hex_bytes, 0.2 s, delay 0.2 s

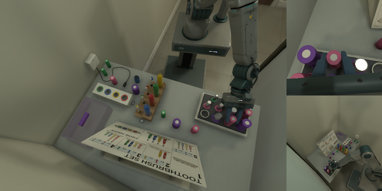R 321 691 184, -10 73 -68, -99 1 15, 29. Camera 775, -10 90 43, 99 11 0

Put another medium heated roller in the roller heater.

800800800800800800997
